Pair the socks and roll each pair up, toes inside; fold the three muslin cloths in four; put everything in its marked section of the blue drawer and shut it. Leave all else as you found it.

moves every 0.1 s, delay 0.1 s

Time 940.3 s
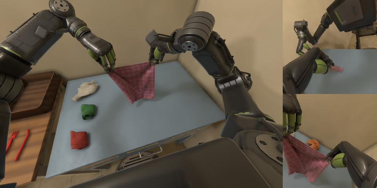C552 R514565346481597515473480594000t515545623i522552626m503547626r488547622l472549609e590570316 L465565332518598490414520546000t509454622i521453624m504447627r488453622l472452609e407545288 E485552

R499498498 L498499498
hold
hold
hold
hold
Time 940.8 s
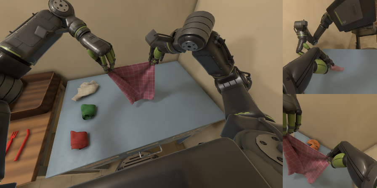C552 R514565346481597515473480594000t515545623i522552626m503547626r488547622l472549609e590570316 L465565332518598491414520546000t509454622i521453624m504447627r488453622l472452609e407545288 E485552

hold
hold
hold
L499499498500501501500
L500499498501502501500
L500499499502504502500
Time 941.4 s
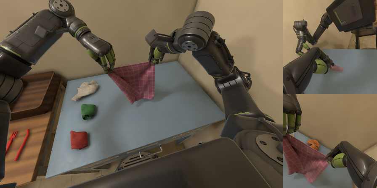C552 R514565346481597515473480594000t515545623i522552626m503547626r488547622l472549609e590570316 L464565332517598490414520547000t509454622i521453624m504447627r488453622l472452609e407545288 E485552

L500499499503506503500
L501499498504507504500
L501499497505508505500
L501498497506510506500
L501498498506512506500
